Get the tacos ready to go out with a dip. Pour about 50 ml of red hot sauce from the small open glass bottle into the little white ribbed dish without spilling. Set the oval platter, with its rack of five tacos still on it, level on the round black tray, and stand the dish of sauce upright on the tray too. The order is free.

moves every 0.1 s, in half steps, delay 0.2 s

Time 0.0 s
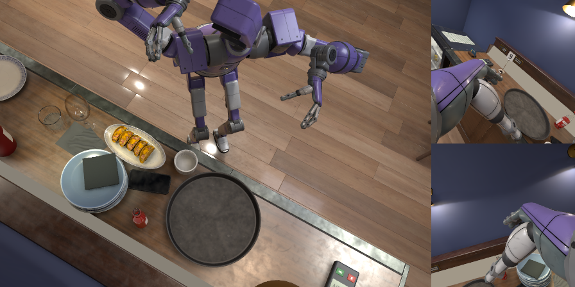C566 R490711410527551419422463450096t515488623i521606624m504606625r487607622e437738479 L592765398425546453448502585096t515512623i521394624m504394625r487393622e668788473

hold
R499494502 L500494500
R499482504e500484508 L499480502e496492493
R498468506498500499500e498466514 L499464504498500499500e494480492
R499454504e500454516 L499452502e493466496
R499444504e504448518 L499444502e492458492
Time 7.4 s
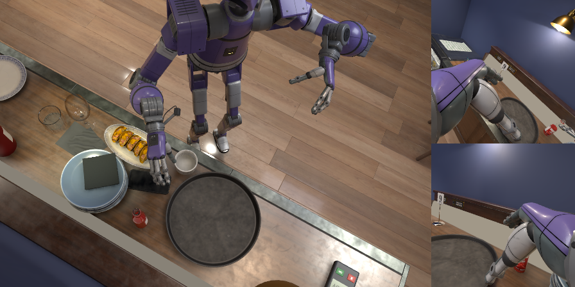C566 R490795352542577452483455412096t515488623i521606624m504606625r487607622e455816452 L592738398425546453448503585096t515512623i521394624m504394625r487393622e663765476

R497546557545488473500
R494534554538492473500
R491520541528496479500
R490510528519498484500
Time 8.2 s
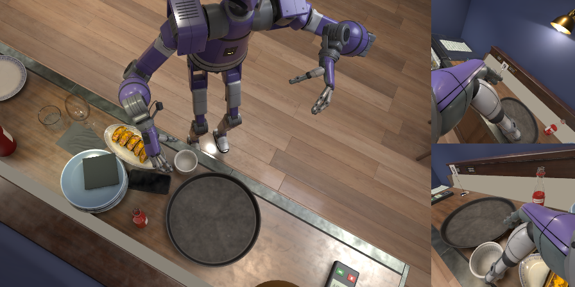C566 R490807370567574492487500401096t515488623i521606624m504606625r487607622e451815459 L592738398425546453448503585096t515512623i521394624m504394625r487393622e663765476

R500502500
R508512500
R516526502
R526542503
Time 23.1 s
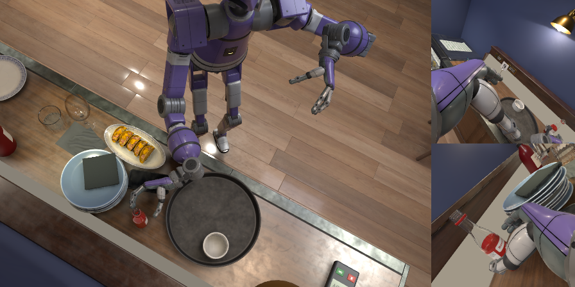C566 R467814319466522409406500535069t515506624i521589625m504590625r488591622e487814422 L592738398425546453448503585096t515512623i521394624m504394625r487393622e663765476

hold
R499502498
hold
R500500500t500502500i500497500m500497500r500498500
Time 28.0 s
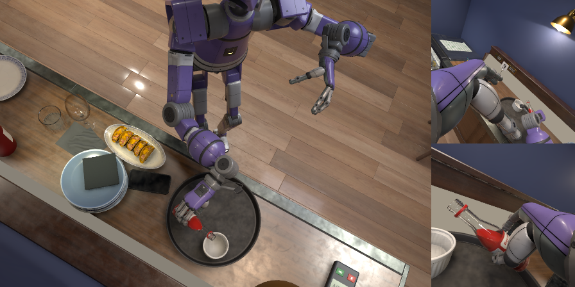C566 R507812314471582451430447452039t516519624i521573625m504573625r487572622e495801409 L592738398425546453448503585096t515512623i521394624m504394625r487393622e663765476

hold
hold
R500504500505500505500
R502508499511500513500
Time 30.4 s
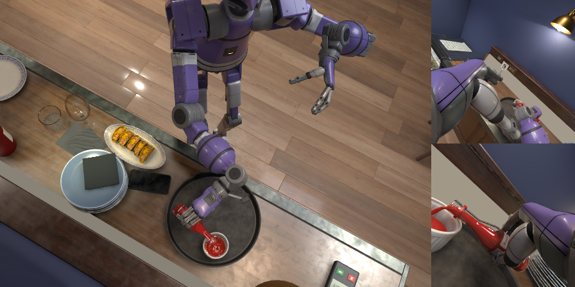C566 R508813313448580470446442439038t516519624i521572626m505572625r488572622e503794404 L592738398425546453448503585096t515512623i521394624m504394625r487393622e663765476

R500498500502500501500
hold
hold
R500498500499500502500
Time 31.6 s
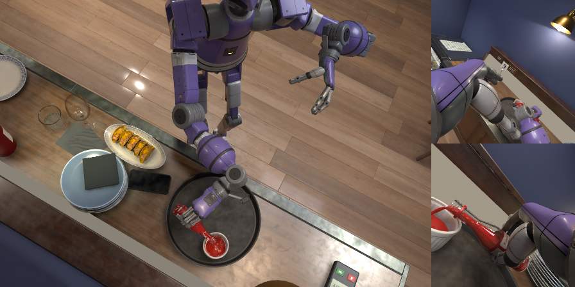C566 R508813313447580471446442439038t516519624i521572626m505572625r488572622e503794404 L592738398425546453448503585096t515512623i521394624m504394625r487393622e663765476

R500498500502500501500
hold
hold
hold
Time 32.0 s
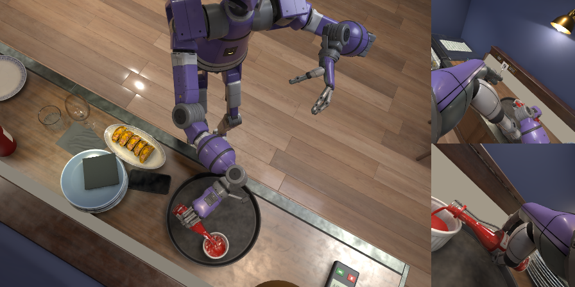C566 R508813313447580472446443438038t516519624i521572626m505572625r488572622e504794404 L592738398425546453448503585096t515512623i521394624m504394625r487393622e663765476

hold
hold
hold
hold
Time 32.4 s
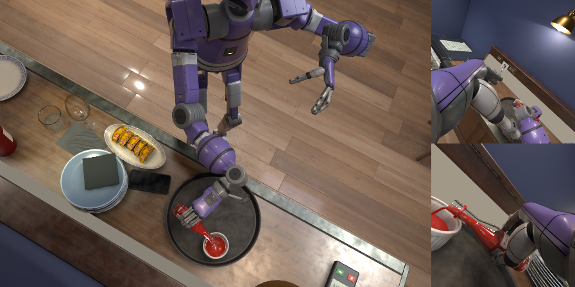C566 R508813313447580472446443438038t516519624i521572626m505572625r488572622e504794404 L592738398425546453448503585096t515512623i521394624m504394625r487393622e663765476

Rt501531492i499482495r500495499
hold
hold
R499500502498500499500
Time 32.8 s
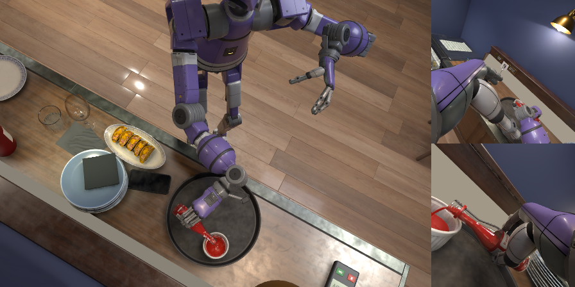C566 R508813313447580472446443438039t516519624i520572625m505572625r488572622e504794404 L592738398425546453448503585096t515512623i521394624m504394625r487393622e663765476

R499506502495500495500
R499510502490500489500t502532490i500483495r500495499
R497508503486500484500e478514506
R495504505483500479500
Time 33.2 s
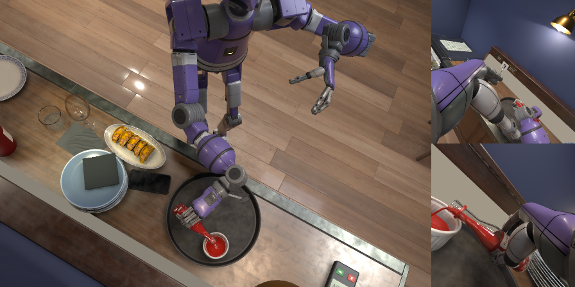C566 R508814313449581470445443439039t516518625i520572625m505572625r488572622e502795405 L592738398425546453448503585096t515512623i521394624m504394625r487393622e663765476

R493494504483500479500t501531491
R495488505483500479500
R495484503484500483500
R497488503487500486500
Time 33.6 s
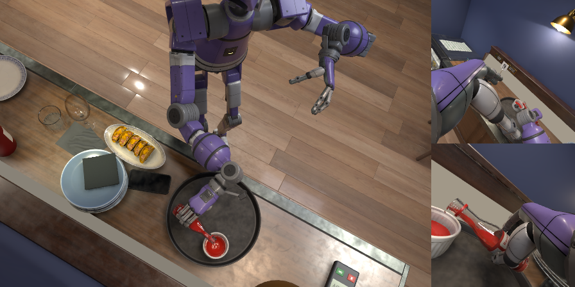C566 R508814313462583459437444446038t517519625i520572625m505572625r487571622e496799407 L592738398425546453448503585096t515512623i521394624m504394625r487393622e663765476

R498494501494502492500
hold
Rt499531491
hold
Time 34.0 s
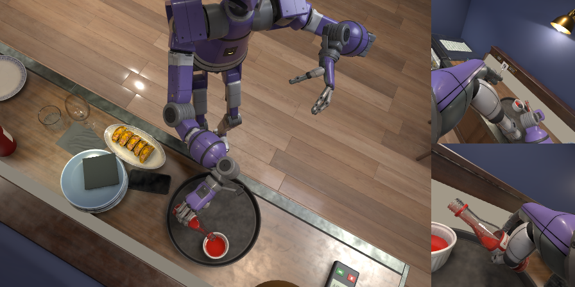C566 R507812314469583453432446451038t517519625i520572625m505572625r487571622e495800408 L592738398425546453448503585096t515512623i521394624m504394625r487393622e663765476

hold
hold
hold
R499496502497500497500
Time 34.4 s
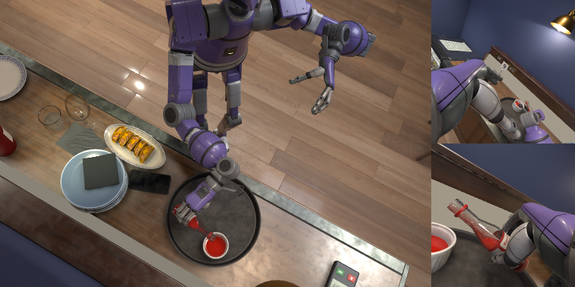C566 R507812314468583454432446451038t516519625i520572625m505572625r487571622e495800408 L592738398425546453448503585096t515512623i521394624m504394625r487393622e663765476

R499494502492500492500
R497492503489500487500
R497492503486500484500
R495488505481500478500
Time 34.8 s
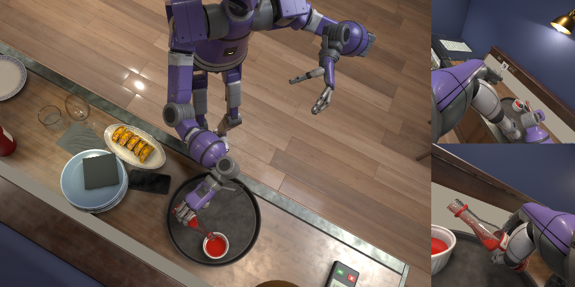C566 R508811314472582450430447453038t516519625i520572625m505572625r487571622e493801409 L592738398425546453448503585096t515512623i521394624m504394625r487393622e663765476

R495486505478500473500
R492484506477500471500
R490484508475500471500
R489482510474500472500e472518521
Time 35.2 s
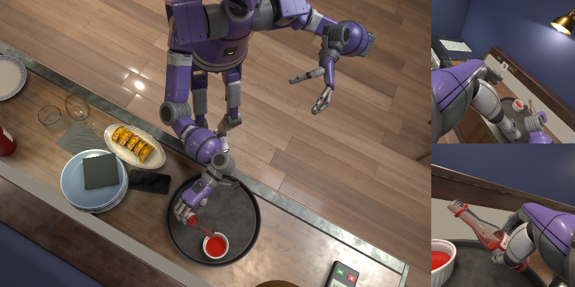C566 R507809314486578439421454460038t516519625i520572625m505572625r487571622e489805413 L592738398425546453448503585096t515512623i521394624m504394625r487393622e663765476

R487482511474500472500e472516521
R484480512475502471500e475518524
R484480514477502471500
R482478514475502471500
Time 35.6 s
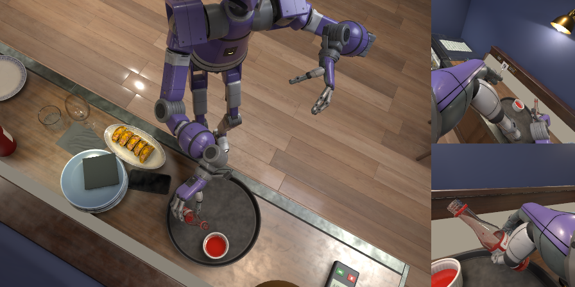C566 R505805316502566425412465467038t516519625i520572625m505572625r487572622e484809418 L592738398425546453448503585096t515512623i521394624m504394625r487393622e663765476

R478480513474502472500
R471486515475508477500
R463492515475516477500
R455500513480526482500
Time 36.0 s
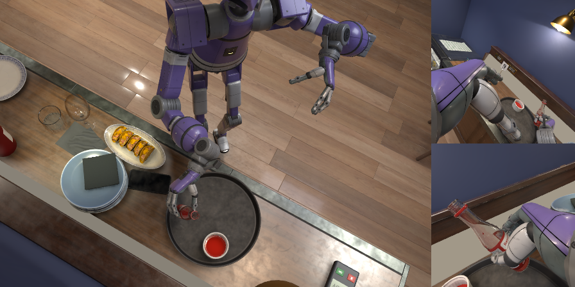C566 R502800318513552415406478473038t516519625i520572625m505572625r487572622e481812422 L592738398425546453448503585096t515512623i521394624m504394625r487393622e663765476

R448506509483532487500e506508508
R444512508486534492500
R442514507486536492500
R446512508487534493500
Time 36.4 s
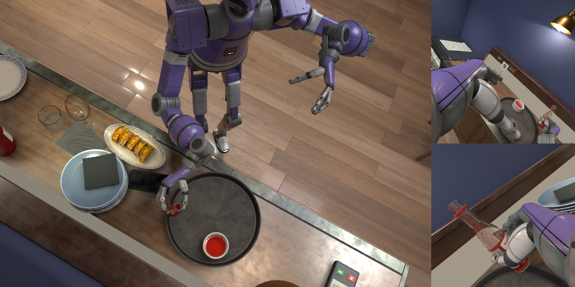C566 R490799321501534406401489495038t516519624i520572625m505572625r487572622e481816427 L593738398425546453448503585096t515512623i521394624m504394625r487393622e663765476

R445512506487536493500
R446514502489534493500
R451522499489530493500
R456530488493522494500
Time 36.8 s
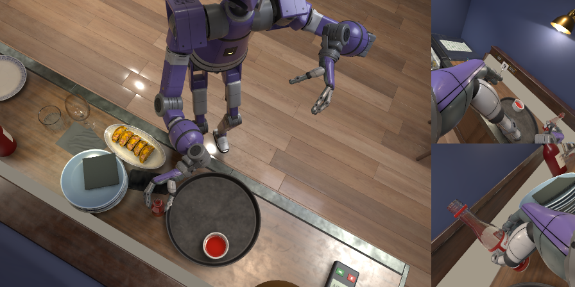C566 R477802322478526406402495522038t516519624i520572625m505572625r487572622e485816425 L592738398425546453448503585096t515512623i521394624m504394625r487393622e663765476

R469538477497512497500
R478540473
R486536476
R489530480
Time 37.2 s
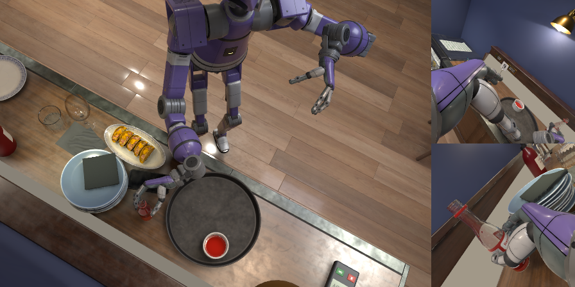C566 R468809319466522409406500535038t516519624i520572625m505572625r487572622e487814422 L592738398425546453448503585096t515512623i521394624m504394625r487393622e663765476

R491522487
R496512493
R499502498
hold
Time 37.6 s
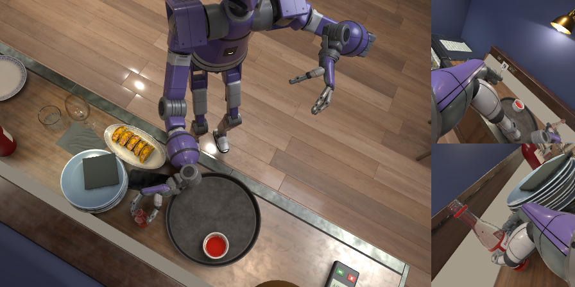C566 R466815315466522409406500535038t516519624i520572625m505572625r487572622e488812420 L592738398425546453448503585096t515512623i521394624m504394625r487393622e663765476

hold
Lm500501500
R500500500 Li498500500m500515500r500508501
Li496500500m500547485r500538496
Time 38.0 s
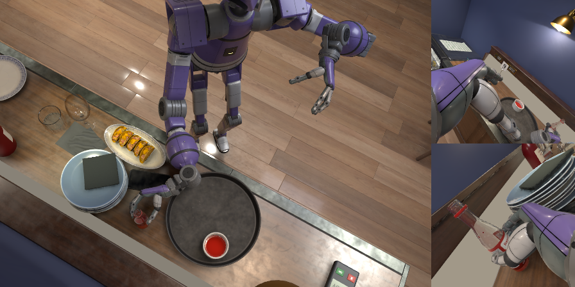C566 R466815314466522409406500535038t516519624i520572625m505572625r487572622e488812420 L592738398425546453448503585096t515512623i521394624m504394625r487393622e663765476

Li495500500m501555465r502563471
Lm502541453r502553450
Li498500500m502517465r503527454
Lr501504473
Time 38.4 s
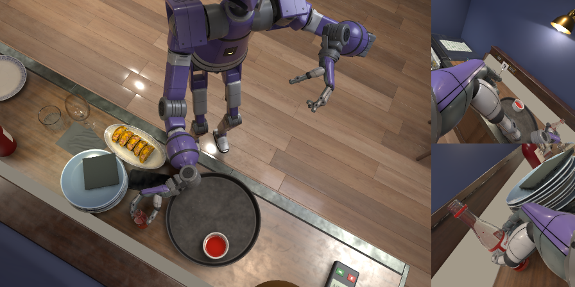C566 R466815314466522409406500535038t516519624i520572625m505572625r487572622e488812420 L592738398425546453448503585076t515512623i517395624m505447600r488448605e663765476

Lm501501495r500500491
Lr500499496
R500500500t500516497i500491498m500495498r500498500 Lt500495501i500505501m500500499
R500502500t499500500i500499500m500499500r500499500 Lt500489501i500511501
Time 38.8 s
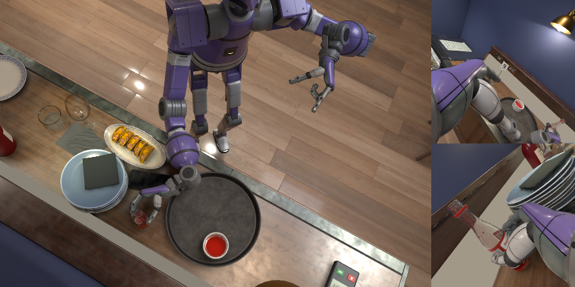C566 R466815314466522409406500535038t516519624i520572625m505572625r487572622e488812420 L592738398425546453448503585072t515512623i515395624m506456575r490460567e663765476

Rt500499500i500501500m500501500r500501500e494496498 Lt500488501i500512501
Rt500499500i500502500m500502500r500502500 Lt500487500i500513500
Rt500499500i500502500m500503500r500503500 Lt500488500i500513500
Rt500498500i500503500m500503500r500503500 Lt500487500i500513500
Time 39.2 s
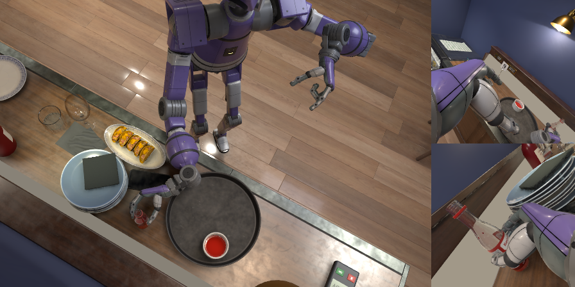C566 R466815314466522409406500535042t516516625i520573625m504573625r487573623e487812420 L592738398425546453448503585054t515501624i516407625m506456574r490460566e663765476

Rt500493499i500508500m500508500r500510499 Lt500495500i500504500
Rt500489499i500513500m500513500r500513499 Lt501483499i501516499m500500498r500500498
R502496507r500512499 Lt500497500i500503500m499500500r500500499
R507492520t499495500 Lt499498500i499501500m500500501r500500501
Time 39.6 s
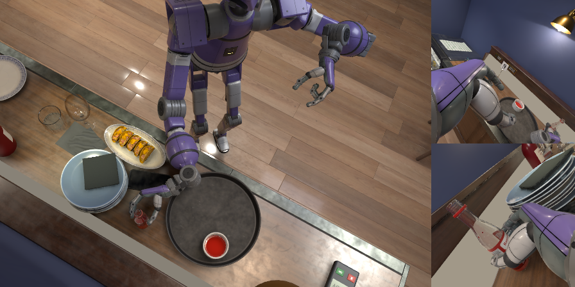C566 R466815314466522409406500535053t516511624i520580625m504580625r487580622e487812420 L592738398425546453448503585035t515488624i516419625m506456574r490460566e663765476

R513486539r500502500 Lt499503500m500500501r500500501
R519478553
R520468565502498501500t500502500i501499500m500499500r500498500
R516458573504492501500
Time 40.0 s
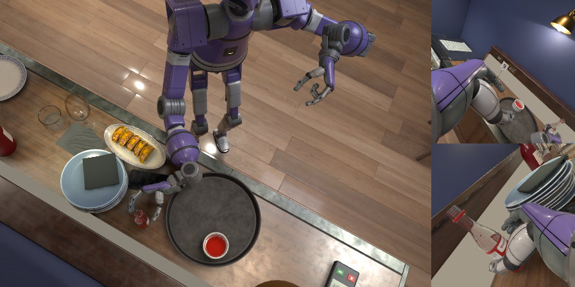C566 R468813320466522409406500535069t515504624i520588625m504588625r487589622e486816426 L592738398425546453448503585029t515484624i515423625m506456574r490460566e663765476

R500452562508482502500m499500500r500496500e450518549
R479450540513474506500t500509500i500495500m500498500
R466454520515470506500t500504500i500497500 L490504497501502498500
R463454513517468507500t500505500i500495500m500495500r500496500 L479512492501504496500
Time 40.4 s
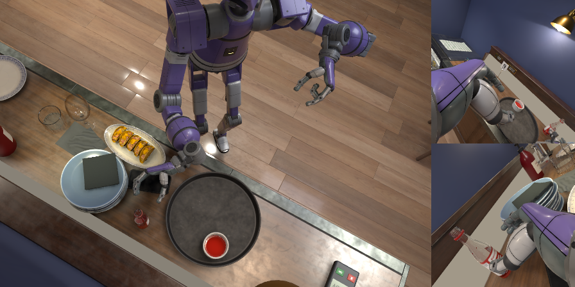C566 R470804334475527407403498525066t515506624i521587625m504588625r487586622e476820436 L593738398425546453448503585029t515484624i515423625m506456574r490460566e663765476

R463454513516468508500t500505500i500495500m500495500r500495500 L462522488502510494500
R463456515514468510500i500495500m500495500r500495500 L446530484500516492500
R462458519514468510500t500504500i500495500m500495500r500495500e415462531 L431540478501520490500
R463460521514468510500t500504500i500495500m500495500r500495500e414456535 L418548474501522490500
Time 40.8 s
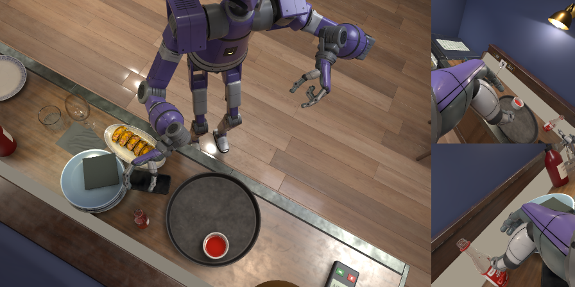C566 R463795337495538407400490501052t515514624i521580625m504582625r487581622e460816441 L586741396424549457453504588029t515484624i515423625m506456574r490460566e660767470

R463462523513468512500i500495500m500495500r500495500 L410552474501524488500
R464468526513468512500t500503500i500495500m500495500r500495500 L408552473502526486500
R463468530513468514500t500503500i500495500m500495500r500495500 L408552473500526485500
R463472531512468516500t500503500i500495500m500495500r500495500 L408556471499526487500
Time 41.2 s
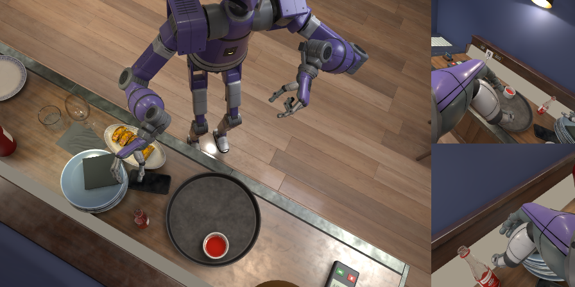C566 R456787342513547413404483476042t515518624i521574625m504576625r487575622e443806450 L569752391422556471469506595029t515484624i515423625m506456574r490460566e652772455

R464476534510468517500t500503500i500495500m500495500r500495500 L410556472501526488500
R467480539507468519500t500504500i500496500m500495500r500496500e462462566 L410556474501526488500
R468484543507470520500i500496500m500495500r500496500 L410556474500524485500
R467488547507472520500t500504500i500498500m500496500 L412558474499524487500
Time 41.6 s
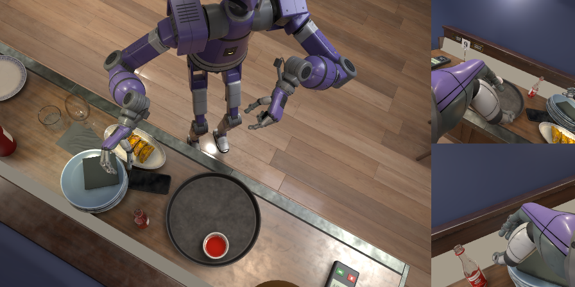C566 R449782349527557422416475452032t515521624i521568625m504570625r487569622e432797463 L549765386424564487490508599029t515484624i515423625m506456574r490460566e639777443

R468492549505474522500t500504500i500498500m500497500r500498500 L412560472501524488500
R469498554503474526500t500504500 L412562472501524488500
R470506558501474527500t500504500 L414560473501522488500
R472512565501474527500t500505499i500496499m500498499 L412564474501524488500
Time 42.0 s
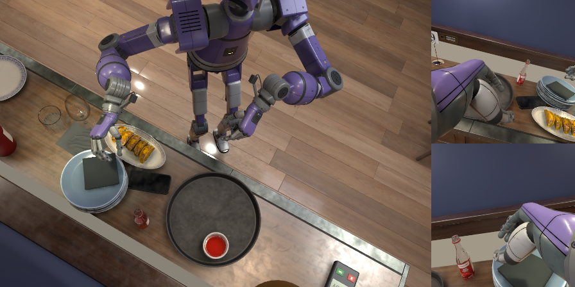C566 R442780360532565431433465435024t515526624i521565625m504565625r487565622e429792477 L529778380430571501509507599029t515484624i515423625m506456574r490460566e625778434

R476516568501478529500t500501500i500499500m500499500 L414564475499524487500
R477522570498480531500t500503500i500498500m500499500 L416562474499522489500
R480530575498482532500t500508498i500496499m500498500e521466592 L416564474501522490500
R481536578498484532500t500499500i500502500m500501500 L415564475501522488500e413478477
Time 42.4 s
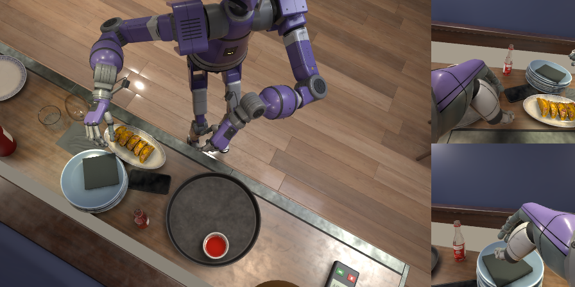C566 R437783374529572437454453425018t515530624i521563625m504564625r487565622e431788496 L510792376438577514528505596029t515484624i515423625m506456574r490460566e608779427

R485540581495486534500e542478590 L421558477501520490500e417460476
R489546582495488534500i500504501e559504582 L435548479500516492500e424460484
R493550581494492531500e567514574 L451538483500512494500e432470490
R497548572495494528500e571522560 L466526487499508496500e449478497
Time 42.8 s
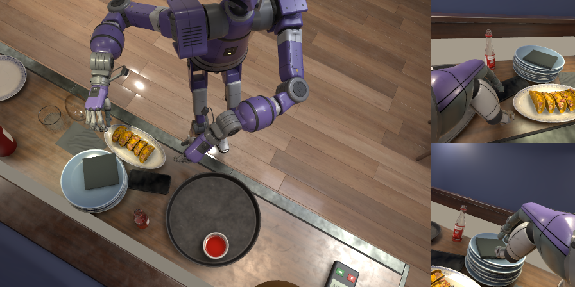C566 R433790389519576438473443422017t515531624i521563625m504564625r487565622e437783511 L495804372447581524543501591029t515484624i515423625m506456574r490460566e594774423

R500546562496496524500e573536544 L482516491499504498500e468486498
R500542554496496522500e570538531 L493504494e488492499
R500536546497498518500e565534521 L499500498500500500500e498498499
R501526533498498514500e551530511 L500500500
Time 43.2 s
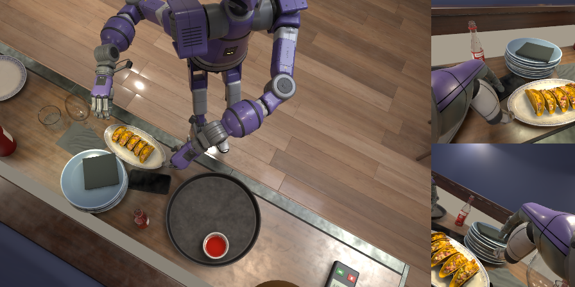C566 R431801407504575434491435425020t515529624i521565625m504565625r487565622e457790526 L487810369452584527549500587029t515484624i515423625m506456574r490460566e582769422

R501516521498498508500e533520507
R500508508e514510502
Re502502501
hold
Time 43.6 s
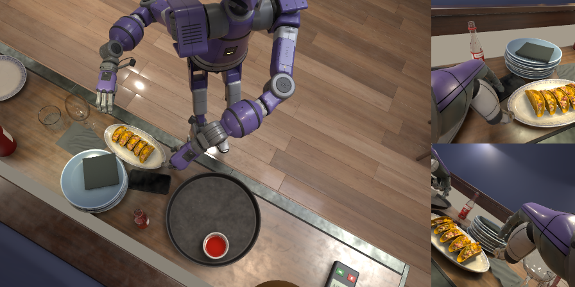C566 R431806413498574433497433426020t515529624i521565625m504565625r487565622e464795528 L487810369452584527549500587029t515484624i515423625m506456574r490460566e582769421

R500498500
hold
R500502500 L500502500
R500514500501500502500e518534486 L500518500502500501500e501514496
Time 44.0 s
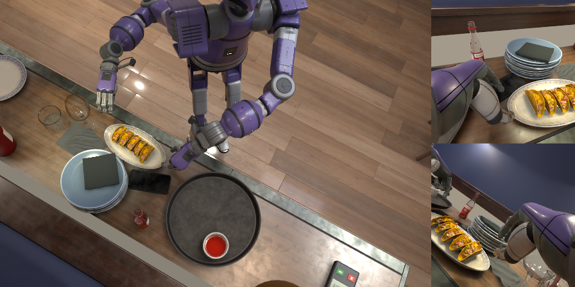C566 R431806413499574433497433426020t515529624i521565625m504565625r487565622e464795528 L487810369452584527549500587029t515484624i515423625m506456574r490460566e582769421

R500530500504500501500e534566472 L500538500e507536487
R500540500e538578467 L500546500e514548479
R500536500e531572471 L501534498e516540477
R500526500496500499500e525560476 L500518500498500499500e513526483
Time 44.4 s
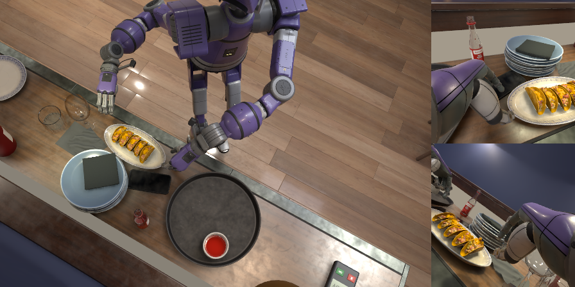C566 R431811413498575434498434425020t515529624i521565625m504565625r487565622e470806523 L487817369452583529549498587029t515484624i515423625m506456574r490460566e584776419

R500508500e517538482 L500500500
L500492500498500499500
hold
hold
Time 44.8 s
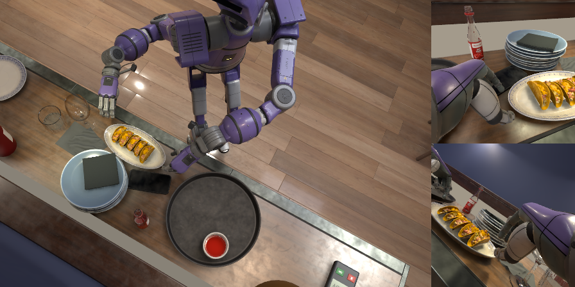C566 R431815413498574433498433426020t515529624i521565625m504565625r487565622e473815519 L487819369452584527549500587029t515484624i515423625m506456574r490460566e586778417

hold
R498514493 L498514501
R493526486 L496530501
R489536480 L493542502
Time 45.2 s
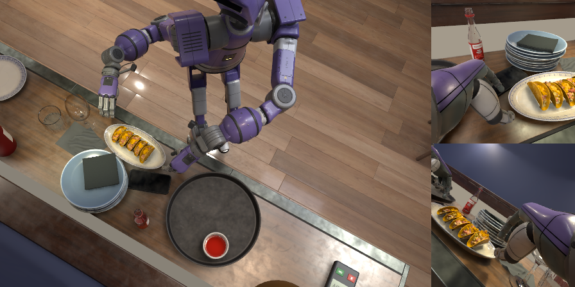C566 R431815413498574433498433426020t515529624i521565625m504565625r487565622e473814519 L487819369453584527549500587029t515484624i515423625m506456574r490460566e586778417

R488542476 L491546504
R490540475 L484536506
R493534473 L476520506
R495520474499502502500 L474508505
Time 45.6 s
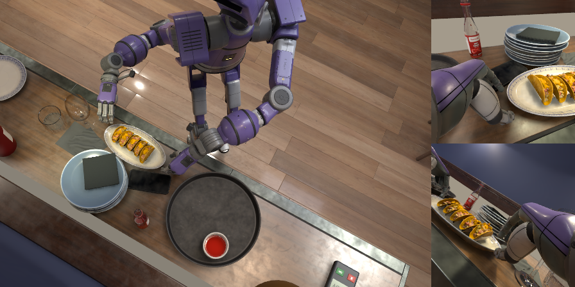C566 R428823408498574433498433426020t515529624i521565625m504565625r487565622e472819514 L485828369453584527549500587029t515484624i515423625m506456574r490460566e582784418

R497510474 L476504504
R498504475 L476502504
R499502479 L478500505
R499500487 L484500504
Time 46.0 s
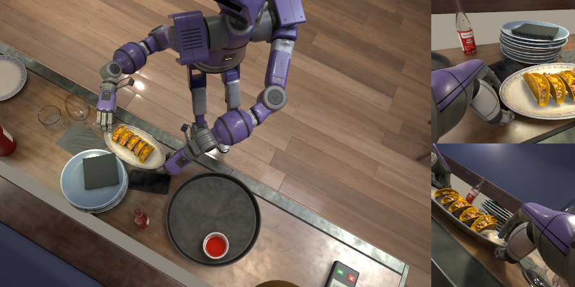C566 R427827403497574433498433426020t515529624i521565625m504565625r487565622e471821511 L480830370453584527549500587029t515484624i515423625m506456574r490460566e578784419

hold
Rt501501501 Lt502499500i501501500
Rt501500500i500497500m500498500r500497500 Lt502497500i501502500
Ri500495500m500496500r500495500 Lt502493500i502506500m500500498r500500498
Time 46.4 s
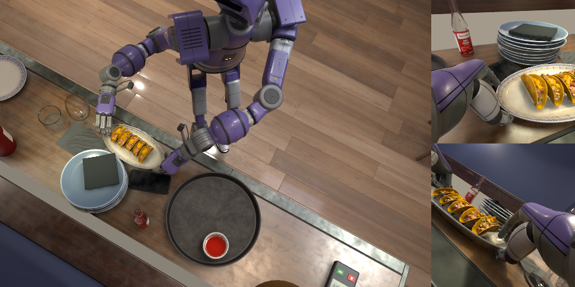C566 R427827400497574433498433426022t514528624i521565625m504565625r487565622e469821509 L478830371453584527549499587030t513485624i514422625m506456574r490460566e575784420

Rt501499500i500495500m500496500r500495500 Lt502491499i502508499m500500497r500500497
Ri500494500m500495500r500495500 Li501507499m500500497r500500497
Ri500494500m500495500r500495500 Lm500500497r500500497
Ri500494499m500495500r500495500 Lt501493500m500500497r500500497
